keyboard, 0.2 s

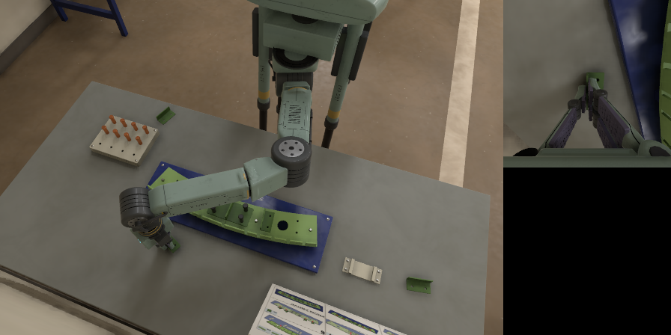R -267 934 297, 0 100 -1, 68 0 73, 2. Base. Camera 1823, -3 87 50, 100 3 0

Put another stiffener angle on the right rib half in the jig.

> r26 w8 q4 x2
